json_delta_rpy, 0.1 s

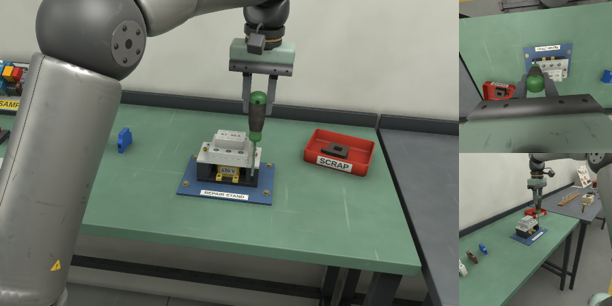R 535 -233 200, -1 0 -100, 0 100 0, 31. Camera -161 -262 535, 84 9 -54, 14 -99 4

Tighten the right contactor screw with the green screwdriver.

{"arm": {"position": {"x": -1.6, "y": 0.1, "z": 3.8}, "rotation": {"roll": 0.1, "pitch": 0.1, "yaw": 1.8}, "grip": 0.20}}
